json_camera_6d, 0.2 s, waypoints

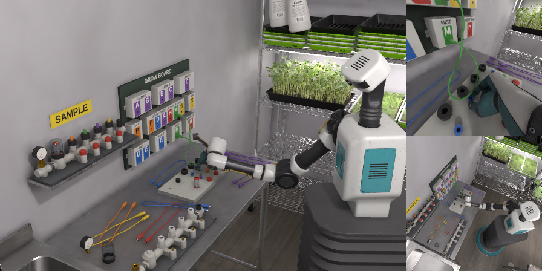R -24 142 2005, -50 73 46, 25 -39 89, 1, tips 14 35 124, 16 58 126, 7 44 69, -10 41 61, -21 40 56. Base. Camera 975, 0 -92 -40
{"arm": {"position": [-0.024, 0.142, 2.005], "rotation": [-0.830, -0.558, -0.010, 0.250, -0.388, 0.887], "gripper": 0.001, "thumb": [0.014, 0.035, 0.124], "index": [0.016, 0.058, 0.126], "middle": [0.007, 0.044, 0.069], "ring": [-0.010, 0.041, 0.061], "little": [-0.021, 0.040, 0.056]}, "base": [0.000, 0.000, 0.000]}

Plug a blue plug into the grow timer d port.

{"arm": {"position": [-0.021, 0.143, 2.005], "rotation": [-0.792, -0.609, -0.032, 0.249, -0.371, 0.895], "gripper": 0.000, "thumb": [0.015, 0.040, 0.123], "index": [0.017, 0.053, 0.124], "middle": [0.007, 0.044, 0.069], "ring": [-0.010, 0.041, 0.061], "little": [-0.021, 0.040, 0.056]}, "base": [0.000, 0.000, 0.000]}
